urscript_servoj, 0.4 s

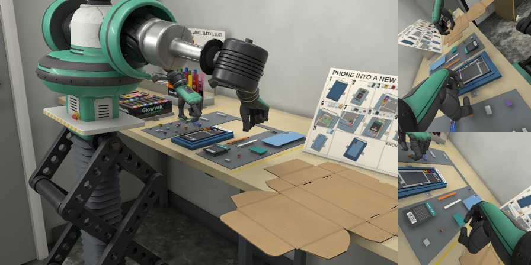R joints 35 85 -54 133 50 -43 34, 389 -231 95, 1 0 -100, 90 43 1, 2, tips 17 34 107, 18 60 108, 6 43 75, -10 40 66, -21 39 60. L joints 84 55 -106 112 95 -36 -33, 396 88 50, 1 0 -100, -16 99 0, 12, tips 18 -27 106, 18 -66 108, 6 -44 73, -10 -41 64, -22 -40 57. Torso joints 306. Base. Camera -534 -1125 522, 59 74 -32, 78 -63 -1
servoj([0.6127, 1.4867, -0.9478, 2.3220, 0.8778, -0.7475, 0.5911]) # right
rq_move(248) # right
set_thumb([0.017, 0.034, 0.107]) # right
set_index([0.018, 0.060, 0.108]) # right
set_middle([0.006, 0.043, 0.075]) # right
set_ring([-0.010, 0.040, 0.066]) # right
set_little([-0.021, 0.039, 0.060]) # right
servoj([1.4597, 0.9572, -1.8509, 1.9466, 1.6567, -0.6325, -0.5810]) # left
rq_move(222) # left
set_thumb([0.018, -0.027, 0.106]) # left
set_index([0.018, -0.066, 0.108]) # left
set_middle([0.006, -0.044, 0.073]) # left
set_ring([-0.010, -0.041, 0.064]) # left
set_little([-0.022, -0.040, 0.057]) # left
set_torso([0.306])
set_base([0.000, 0.000, 0.0000])

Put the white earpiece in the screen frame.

servoj([0.6135, 1.4866, -0.9473, 2.3225, 0.8777, -0.7492, 0.5913]) # right
rq_move(247) # right
set_thumb([0.017, 0.033, 0.107]) # right
set_index([0.018, 0.059, 0.108]) # right
set_middle([0.006, 0.044, 0.074]) # right
set_ring([-0.009, 0.040, 0.066]) # right
servoj([1.4265, 1.2833, -1.9139, 2.1548, 1.5271, -0.5596, -0.5206]) # left
set_middle([0.006, -0.044, 0.074]) # left
set_ring([-0.010, -0.041, 0.066]) # left
set_little([-0.021, -0.039, 0.059]) # left
set_base([0.000, 0.000, -0.0001])
